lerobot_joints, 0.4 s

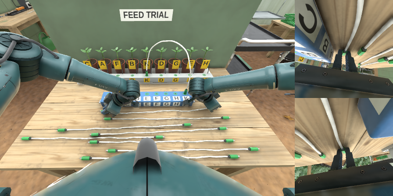R joints 93 37 -125 98 -120 91 -33, 479 -327 17, 16 -66 -73, 97 23 0, 12. L joints 94 14 -127 93 -101 96 -17, 450 200 17, 8 68 -73, -99 12 0, 12. Torso joints 357. Base. Head 0 48. Camera 109 0 483, 67 0 -74, 0 -100 0
{"right_j1.pos": 93.2, "right_j2.pos": 36.5, "right_j3.pos": -125.2, "right_j4.pos": 98.4, "right_j5.pos": -119.6, "right_j6.pos": 91.5, "right_j7.pos": -33.5, "right_grip.pos": 10, "left_j1.pos": 94.3, "left_j2.pos": 14.4, "left_j3.pos": -126.6, "left_j4.pos": 92.8, "left_j5.pos": -101.2, "left_j6.pos": 95.7, "left_j7.pos": -16.6, "left_grip.pos": 10, "t1.pos": 356.5, "forward.pos": 0.0, "left.pos": 0.0, "turn_left.pos": 0.0, "pan.pos": -0.1, "tilt.pos": 47.9}

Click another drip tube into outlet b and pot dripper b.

{"right_j1.pos": 97.7, "right_j2.pos": 46.2, "right_j3.pos": -116.2, "right_j4.pos": 102.6, "right_j5.pos": -106.5, "right_j6.pos": 85.0, "right_j7.pos": -42.1, "right_grip.pos": 0, "left_j1.pos": 100.0, "left_j2.pos": 30.3, "left_j3.pos": -118.7, "left_j4.pos": 103.8, "left_j5.pos": -96.7, "left_j6.pos": 86.4, "left_j7.pos": -21.8, "left_grip.pos": 0, "t1.pos": 356.6, "forward.pos": -0.1, "left.pos": 0.0, "turn_left.pos": 0.0, "pan.pos": 0.0, "tilt.pos": 47.8}
